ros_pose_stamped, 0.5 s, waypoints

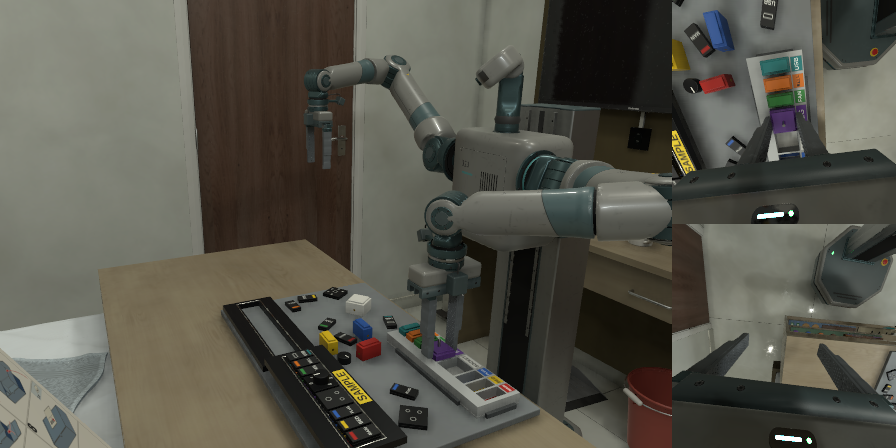R 382 -502 255, 0 0 -100, 0 100 0, 128. L 489 368 51, 0 0 -100, -100 -5 0, 44. Base. Camera 1018 1086 545, -39 -88 -28, -92 40 1
right_pose: {position: {x: 0.3822, y: -0.5019, z: 0.2547}, orientation: {x: 0.000, y: -1.000, z: -0.001, w: 0.001}}
right_gripper: {position: 0.1280}
left_pose: {position: {x: 0.4885, y: 0.3684, z: 0.0507}, orientation: {x: -0.724, y: 0.690, z: -0.002, w: 0.001}}
left_gripper: {position: 0.0437}
base: {forward: 0.0000, left: 0.0000, turn_left: 0.000}

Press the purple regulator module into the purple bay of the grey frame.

right_pose: {position: {x: 0.3831, y: -0.5017, z: 0.2552}, orientation: {x: 0.000, y: -1.000, z: -0.001, w: 0.000}}
left_pose: {position: {x: 0.4885, y: 0.3684, z: 0.0507}, orientation: {x: -0.724, y: 0.690, z: -0.003, w: -0.003}}
left_gripper: {position: 0.0306}
base: {forward: 0.0001, left: 0.0000, turn_left: 0.000}
